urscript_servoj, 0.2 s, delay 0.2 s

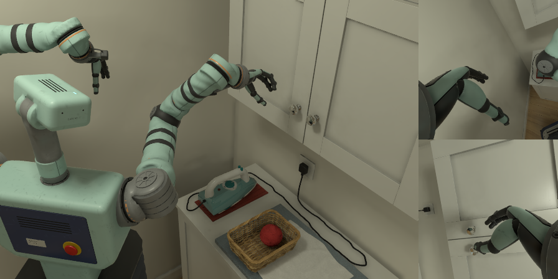R joints 95 5 53 120 74 121 58, 354 -485 671, 9 -61 -79, 90 -28 32, 45, tips 13 11 104, 18 68 106, 3 68 105. L joints 150 47 -82 98 -102 115 -128, 292 -13 699, -2 -5 -100, -99 -11 2, 81, tips 13 10 103, 18 -89 104, 3 -89 105. Torso joints 422. Camera -687 -514 1253, 80 15 -58, 18 -98 -1
servoj([1.6639, 0.0931, 0.9295, 2.0903, 1.2897, 2.1194, 1.0080]) # right
rq_move(113) # right
set_thumb([0.013, 0.011, 0.104]) # right
set_index([0.018, 0.068, 0.106]) # right
set_middle([0.003, 0.068, 0.105]) # right
servoj([2.6093, 0.8206, -1.4366, 1.7074, -1.7766, 2.0019, -2.2357]) # left
rq_move(0) # left
set_thumb([0.013, 0.010, 0.103]) # left
set_index([0.018, -0.089, 0.104]) # left
set_middle([0.003, -0.089, 0.105]) # left
set_torso([0.422])

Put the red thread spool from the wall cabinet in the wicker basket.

servoj([1.2498, 0.1388, 0.7000, 2.2631, 1.6339, 2.0419, 1.2122]) # right
rq_move(109) # right
set_thumb([0.013, 0.010, 0.104]) # right
servoj([2.6095, 0.8192, -1.4367, 1.7069, -1.7765, 2.0023, -2.2356]) # left
